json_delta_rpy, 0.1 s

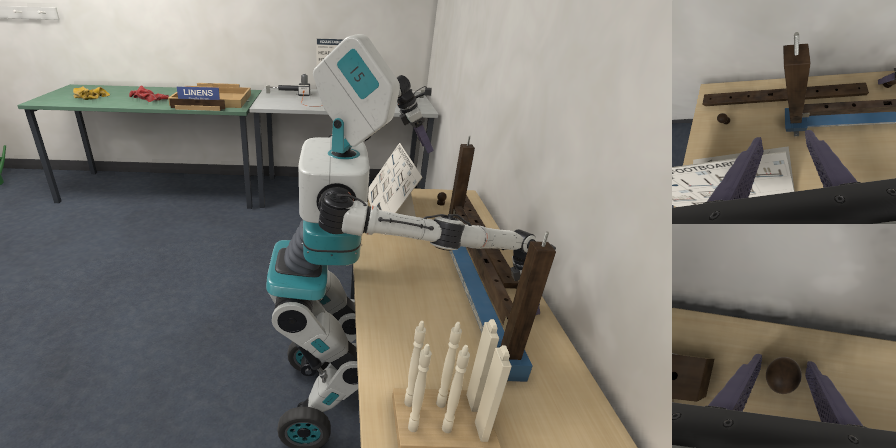R 714 -153 21, 34 0 -94, -1 -100 0, 67. L 399 323 399, 50 5 -86, 9 -100 0, 65. Base. Camera 36 -1308 958, 1 87 -49, 100 0 3

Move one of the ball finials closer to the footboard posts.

{"right": {"position": {"x": 0.0, "y": 0.3, "z": 0.0}}}
